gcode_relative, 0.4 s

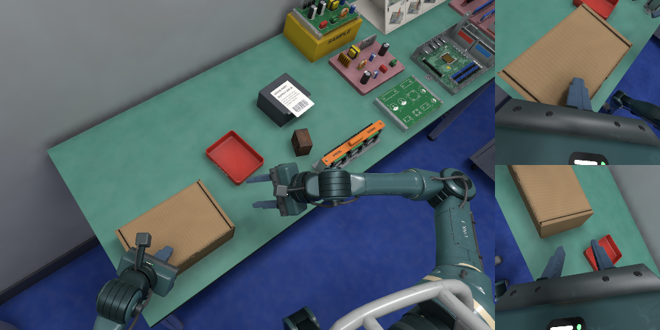R 480 -95 142, 53 50 -69, 84 -16 52, 50. L 464 150 108, 38 -53 -76, -82 -58 0, 0. Base. Camera 224 169 970, 35 -30 -89, -52 -85 9

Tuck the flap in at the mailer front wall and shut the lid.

T1 G91 G1 X35.9 Y-66.3 Z-3.9 A-6.6 B-0.8 C-0.3 S49.9
T2 G91 G1 X0.0 Y0.6 Z10.4 A0.0 B0.0 C0.0 S1.4
